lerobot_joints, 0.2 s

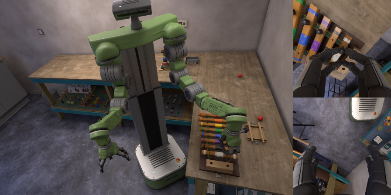R joints 28 -36 91 63 105 165 -13, 387 -362 144, 0 0 -100, 0 100 0, 126, tips 18 -74 147, 18 74 147, -18 74 147, -18 -74 147. L joints 0 11 59 39 126 140 -62, 584 201 111, 0 0 -100, 99 -14 0, 11, tips 18 12 146, 18 -15 146, -18 -7 144, -18 8 144. Torso joints 742. Base. Camera 963 -277 955, -75 21 -62, 38 91 -15
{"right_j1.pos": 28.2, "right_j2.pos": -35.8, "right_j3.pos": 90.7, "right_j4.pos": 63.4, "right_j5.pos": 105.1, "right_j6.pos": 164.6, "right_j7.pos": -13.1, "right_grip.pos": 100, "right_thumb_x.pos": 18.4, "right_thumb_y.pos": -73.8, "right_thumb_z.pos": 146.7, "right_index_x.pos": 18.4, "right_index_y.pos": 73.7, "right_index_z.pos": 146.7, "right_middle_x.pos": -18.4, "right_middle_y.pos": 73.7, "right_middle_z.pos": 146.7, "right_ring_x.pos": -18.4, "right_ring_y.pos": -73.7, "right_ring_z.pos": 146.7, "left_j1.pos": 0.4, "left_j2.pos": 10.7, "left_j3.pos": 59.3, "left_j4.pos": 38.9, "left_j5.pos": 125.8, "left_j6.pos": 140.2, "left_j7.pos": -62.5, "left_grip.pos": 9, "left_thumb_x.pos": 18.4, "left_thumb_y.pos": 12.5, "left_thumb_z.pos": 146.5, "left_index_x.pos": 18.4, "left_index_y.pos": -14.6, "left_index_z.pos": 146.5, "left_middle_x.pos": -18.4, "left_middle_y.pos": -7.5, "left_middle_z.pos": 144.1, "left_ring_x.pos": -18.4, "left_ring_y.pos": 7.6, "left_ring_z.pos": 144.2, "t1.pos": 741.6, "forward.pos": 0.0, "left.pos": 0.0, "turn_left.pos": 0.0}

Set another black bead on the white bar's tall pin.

{"right_j1.pos": 28.2, "right_j2.pos": -35.8, "right_j3.pos": 90.7, "right_j4.pos": 63.3, "right_j5.pos": 105.1, "right_j6.pos": 164.7, "right_j7.pos": -13.1, "right_grip.pos": 100, "right_thumb_x.pos": 18.4, "right_thumb_y.pos": -73.8, "right_thumb_z.pos": 146.7, "right_index_x.pos": 18.4, "right_index_y.pos": 73.6, "right_index_z.pos": 146.7, "right_middle_x.pos": -18.4, "right_middle_y.pos": 73.6, "right_middle_z.pos": 146.7, "right_ring_x.pos": -18.4, "right_ring_y.pos": -73.6, "right_ring_z.pos": 146.7, "left_j1.pos": -0.1, "left_j2.pos": 11.7, "left_j3.pos": 58.5, "left_j4.pos": 38.6, "left_j5.pos": 126.4, "left_j6.pos": 140.0, "left_j7.pos": -62.2, "left_grip.pos": 0, "left_thumb_x.pos": 18.4, "left_thumb_y.pos": 7.6, "left_thumb_z.pos": 144.9, "left_index_x.pos": 18.4, "left_index_y.pos": -6.9, "left_index_z.pos": 143.8, "left_middle_x.pos": -18.4, "left_middle_y.pos": -7.6, "left_middle_z.pos": 143.4, "left_ring_x.pos": -18.4, "left_ring_y.pos": 6.8, "left_ring_z.pos": 143.9, "t1.pos": 741.6, "forward.pos": 0.0, "left.pos": 0.1, "turn_left.pos": 0.0}
